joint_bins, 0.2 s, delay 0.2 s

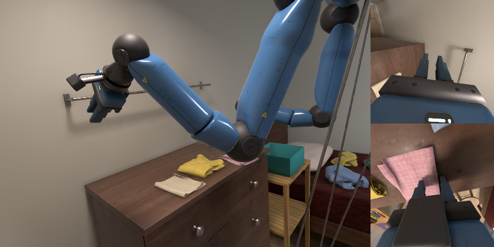R joints -13 1 104 4 -104 23, 434 -116 211, 1 8 -100, -16 -98 -8, 41. L joints 52 19 122 35 -94 -130, 493 542 508, 81 12 -58, 59 -15 79, 22. Torso joints 843. Base. Camera -78 763 558, 70 -69 -18, -71 -70 -10

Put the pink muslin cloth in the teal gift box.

128 127 126 128 130 128 110 128 128 128 128 128 128 60 128 128 128 128
